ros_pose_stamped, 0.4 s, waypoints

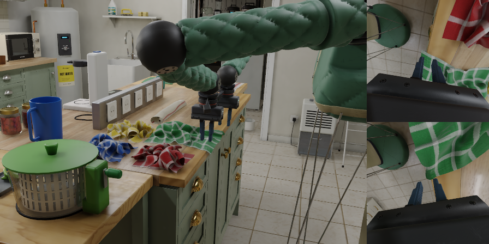R 520 -188 952, 0 0 -100, 100 -1 0, 28. L 533 69 963, 0 0 -100, 100 -1 0, 20. Base. Camera 218 1317 1400, 30 -91 -28, -95 -32 2
right_pose: {position: {x: 0.5204, y: -0.1883, z: 0.9520}, orientation: {x: 0.709, y: 0.705, z: 0.001, w: 0.001}}
right_gripper: {position: 0.0277}
left_pose: {position: {x: 0.5333, y: 0.0692, z: 0.9634}, orientation: {x: 0.709, y: 0.705, z: -0.002, w: 0.001}}
left_gripper: {position: 0.0203}
base: {forward: 0.0000, left: 0.0000, turn_left: 0.000}

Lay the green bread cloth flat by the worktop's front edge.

right_pose: {position: {x: 0.5184, y: -0.1983, z: 1.0025}, orientation: {x: 0.709, y: 0.705, z: 0.001, w: 0.001}}
left_pose: {position: {x: 0.5266, y: 0.0833, z: 1.0021}, orientation: {x: 0.709, y: 0.705, z: -0.002, w: 0.001}}
left_gripper: {position: 0.0204}
base: {forward: 0.0000, left: 0.0002, turn_left: 0.000}
